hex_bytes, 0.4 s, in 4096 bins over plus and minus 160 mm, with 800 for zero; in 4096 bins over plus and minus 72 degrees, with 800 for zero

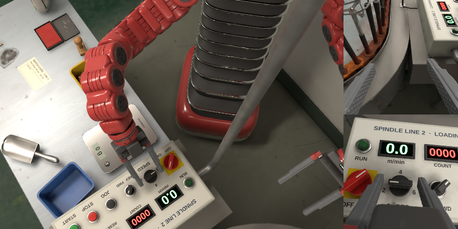R -56 904 155, 37 76 -54, -82 0 -57, 52. L 300 843 96, -69 56 -46, -60 -10 80, 80. Camera 1169, 0 94 34, 100 0 0

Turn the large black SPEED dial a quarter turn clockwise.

7FC7FA8067FC7FF80CFFF800800800800800800000
